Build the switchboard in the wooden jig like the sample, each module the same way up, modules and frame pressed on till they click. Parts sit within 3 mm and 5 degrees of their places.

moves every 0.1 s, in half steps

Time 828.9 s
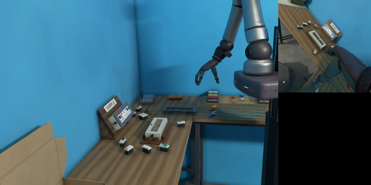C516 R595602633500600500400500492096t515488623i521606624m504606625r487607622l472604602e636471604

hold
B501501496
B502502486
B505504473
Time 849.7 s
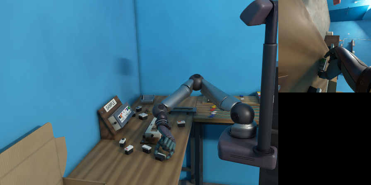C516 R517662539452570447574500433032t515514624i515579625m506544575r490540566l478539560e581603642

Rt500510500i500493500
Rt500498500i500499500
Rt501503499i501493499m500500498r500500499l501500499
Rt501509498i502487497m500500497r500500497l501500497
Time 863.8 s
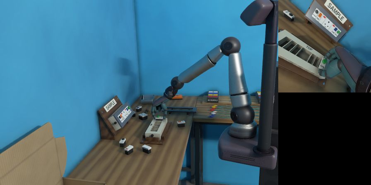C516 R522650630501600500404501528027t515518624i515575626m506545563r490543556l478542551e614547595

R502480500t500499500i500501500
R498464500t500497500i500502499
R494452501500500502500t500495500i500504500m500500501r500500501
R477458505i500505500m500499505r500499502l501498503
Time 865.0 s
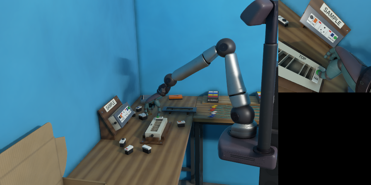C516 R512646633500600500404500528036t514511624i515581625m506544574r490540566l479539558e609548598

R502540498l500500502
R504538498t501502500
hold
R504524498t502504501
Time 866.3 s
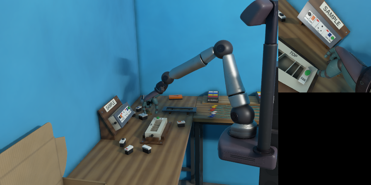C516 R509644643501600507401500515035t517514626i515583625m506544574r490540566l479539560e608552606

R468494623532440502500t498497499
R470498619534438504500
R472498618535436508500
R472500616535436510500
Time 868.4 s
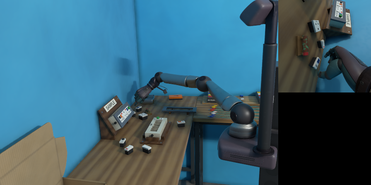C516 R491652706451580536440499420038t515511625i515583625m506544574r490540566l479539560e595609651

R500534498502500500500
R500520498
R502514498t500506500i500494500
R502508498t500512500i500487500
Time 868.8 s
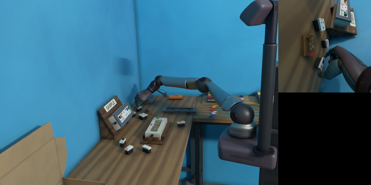C516 R491657706451579536440500420036t515511625i515582625m506544574r490540566l479539560e596611651

R502504498
Rt500500499i500499500
Rt500503499i501496499m500500499r500500499l500500499
R500500498t501508498i502491498m500500497r500500497l501500497
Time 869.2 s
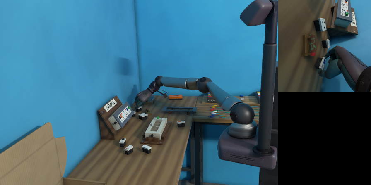C516 R491658706451579536440500420027t515517624i515575625m506544574r490540566l478539559e596611652

Rt501512498i502488498
Rm500500497r500500497
Rt501513498i501488498m500500497r500500497l501500498
Rm500500497l500500498
Rm500500497r500500497l500500498
Rm500500497r500500497l500500498
R500500496
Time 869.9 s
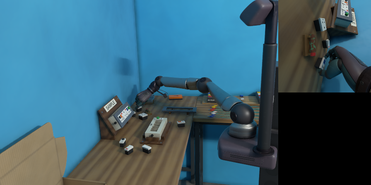C516 R491658706451579537440500420025t515518624i515573625m506544566r490540559l479539554e596611652

Rm500500497r500501497l500501498
hold
hold
R502476498m500501498r499501499l500501499
R503448494500502500500
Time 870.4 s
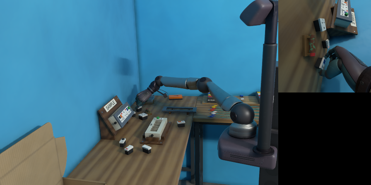C516 R491657705451579536440500420025t515519624i515574625m506544564r490541557l478541552e596611652

R506408485500514500500
R510386465500526500500t502512498r500501499l500501499
R519400438500534500500
R526436414500538500500
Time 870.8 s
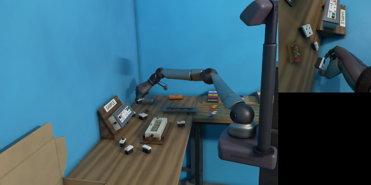C516 R493640700457579543429500429026t516519624i516574625m506545563r490542556l478542551e603597649

R534468395500542500500
R539486376500548500500
R544496360500554500500
R548504351500558500500
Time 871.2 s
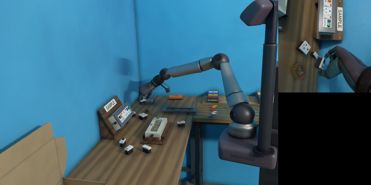C516 R500638680471579554412500452025t516519624i516574625m506545563r490542556l478542551e615573636

R549506359500560500500
R541502386500550500500
R532496413500540502500e461426354
R526496433500532502500e466452379
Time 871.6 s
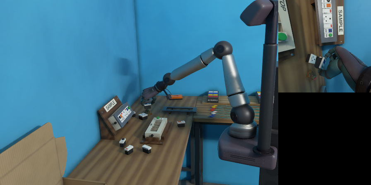C516 R506639662487579560402500478025t516519624i516574625m506545563r490542556l478542551e609553608

R521498438500528502500e467464387
R519496440500526500500e467472387
R519494442500524500500e470480392
R520496446500524500500e477486401
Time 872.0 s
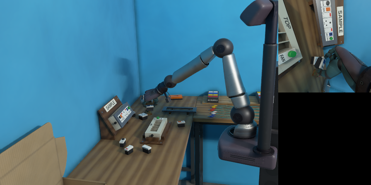C516 R510639651496579561400500494025t516519624i516574625m506545563r490542556l478542551e603547586

R520496446500524500500
R520496448500522500500
R519496444500524502500e496494427
R525498426500528500500e511494437
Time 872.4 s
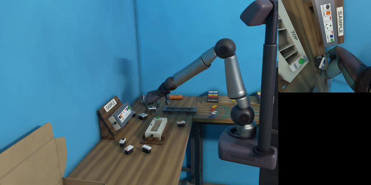C516 R513639643503579561400500505025t516519624i516574625m506545563r490542556l478542551e602546575

R531498405500534500500e527492445
R534502399500536502500e531494457
R533512407502532502500
R524524430500524502500
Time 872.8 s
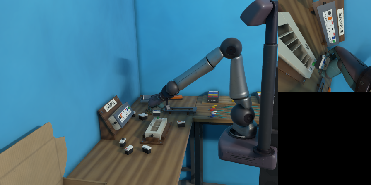C516 R519640627514579559403500524025t516519624i516574625m506545563r490542556l478542551e606545568

R515530459500514500500
R508526483
R505516495
hold
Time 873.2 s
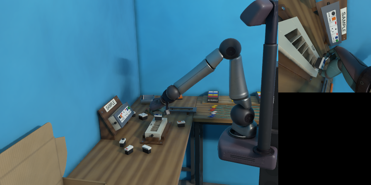C516 R520644623517579559404500528025t516519624i516574625m506545563r490542556l478542551e604545566

hold
R502500500
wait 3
R502498502
R502498504
hold
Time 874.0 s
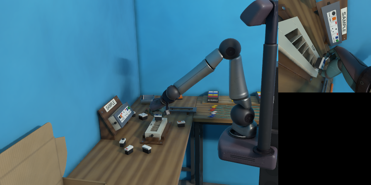C516 R520644623517579559404500528025t516519624i516574625m506545563r490542556l478542551e604546566

Rt500512498r500501500
hold
hold
R504500502
R504504504
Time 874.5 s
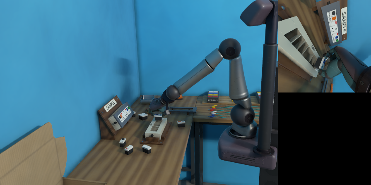C516 R520644624517579559404500528025t516519624i516574625m506545563r490543556l478542551e604546566

R504508504500498500500
R504510504
R504512502
R504512500
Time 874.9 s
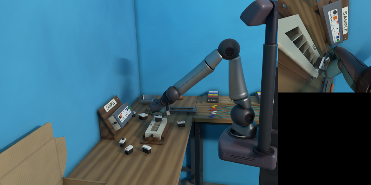C516 R520646624517579559404500527025t516519624i516574625m506545563r490543556l478542551e603546566

R502512500
R502512500
R502514500
R502514500
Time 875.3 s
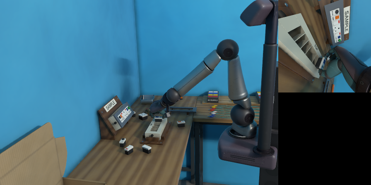C516 R520648624517579559404500527025t516519624i516574625m506545563r490543556l478542551e601546565

R502514500
R502514500
R504514500
R504512500
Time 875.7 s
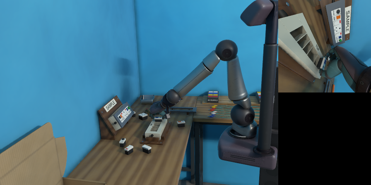C516 R520649624516579559404500527025t513519624i515574625m506545563r490543556l478542551e599547564

Rt505512499
hold
hold
R502498500500500500500
hold
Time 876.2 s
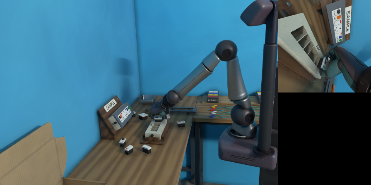C516 R520649624516579559404500527025t513519624i515574625m506545563r490543556l478542551e599547564

hold
hold
R502498500
hold
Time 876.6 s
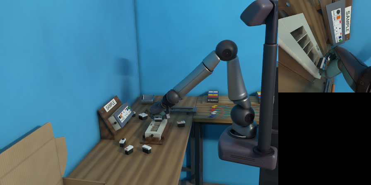C516 R520649624516579559404500527025t514519624i515574625m506545563r490543556l478542551e600547564

hold
hold
hold
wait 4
Rt502508499i500493499
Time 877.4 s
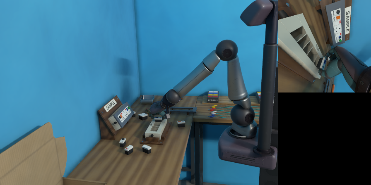C516 R520649624516579559404500527026t515519624i515574625m506545563r490543556l478542551e600547564

Rt500501500i500499500
Rt500498500i500502500
Rt500496500i500504500
Rt500492500i500508500m500500502r500499501l500499501
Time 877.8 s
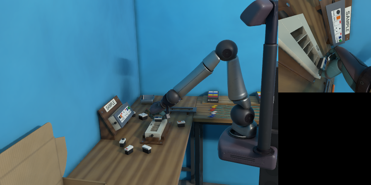C516 R520649624516579559404500527030t515516625i515577625m506545563r490543556l478542551e600547564

Rt500491500i500510500m500499505r500500503l500500503
Rt500494500i500507500m500500506r500499504l500499504
Rm500500506r500497504l501498506
R502498500m500500506r500498506
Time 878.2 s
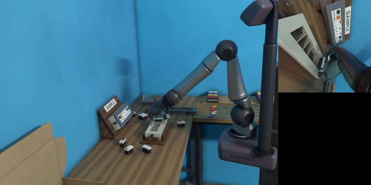C516 R520649624516579559404500527041t515508625i515585625m506544570r490541561l478540556e600547564

Rm500499505l500499502
R502492500l500500502
R504482502r500500502
R505470505494500501500
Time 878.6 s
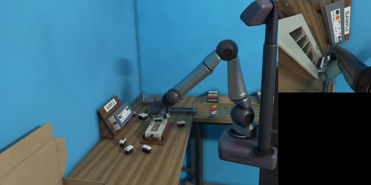C516 R520648624516579559404500527041t515508625i515585625m506543574r490540565l478540559e600547565

R503462506477500505500
R499462510461500510500t500504500i500496501r500500501l501499501
R488470513452502515500
R480480516448500516500t500499500i500499500
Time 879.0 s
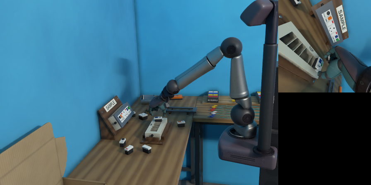C516 R519643625513590541404501528036t515511625i515582626m506543574r490540566l479539560e607545570

R470488519448500516500t500503500i500495500r500500499l500500499
R465494520448500518500t500499500i500499500r500500499l500501500
R467500520446500518500t500505500i500494500l500500499
R474504517450502518500t500501500i500502500r500500501l500500501
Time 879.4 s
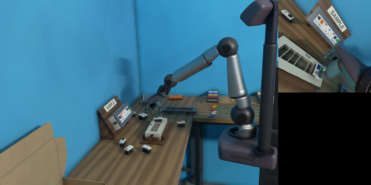C516 R513643627505599512404501528033t515512625i515578626m506543574r490540565l479539559e606545579

R484508512464500514500
R493514507
R500522502492500503500
R500526500
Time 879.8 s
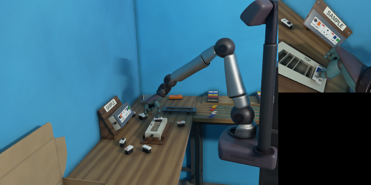C516 R511645627500600500404500528036t515512624i515581626m506543574r490540566l478539560e604547586

R502528500
R502534498
R502534498t501502500
R502538498t501504500
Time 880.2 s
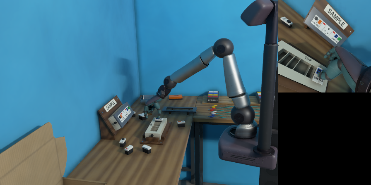C516 R511647628501600500404501528039t514508624i515581626m506543574r490540566l478539560e603547587

Rt502506500
R502536498t502507501
Rt502508501
Rt502509501
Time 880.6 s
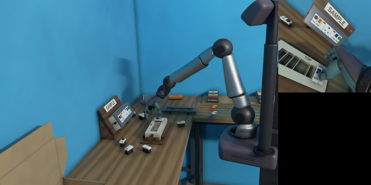C516 R511648628502600499404502528040t515508624i515581626m506543574r490540566l478539560e601548587

Rt502510501
Rt501511501
R503536494t501512501
R503540494t501512501
R503542494t502513500
